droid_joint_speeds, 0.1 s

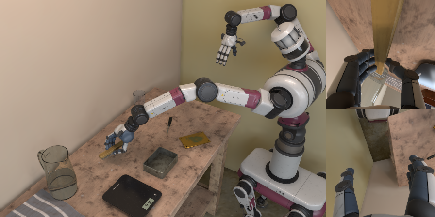R joints 151 7 65 80 -38 -87 -30, 496 8 304, 0 0 -100, 0 100 0, 126, tips 0 -75 145, 23 74 147, 0 74 147, -23 74 147. L joints 129 40 -36 46 23 -32 -57, 592 828 90, 38 45 -81, -91 4 -40, 20, tips 0 20 145, 23 -14 146, 0 -18 147, -23 -15 146. Torso joints 169. Camera -363 1520 1144, 55 -60 -58, -74 -67 0

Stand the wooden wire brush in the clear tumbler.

[0.00, 0.00, 0.00, 0.00, 0.00, 0.00, 0.00, 0.00, 0.000, 0.000, 0.000, 0.000, 0.000, 0.000, 0.000, 0.000, 0.000, 0.000, 0.000, 0.000, 0.66, -0.17, 0.20, 0.71, -0.20, 0.48, -0.68, 0.96, 0.000, 0.000, 0.000, 0.000, 0.000, 0.000, 0.000, 0.000, 0.000, 0.000, 0.000, 0.000, 0.000]
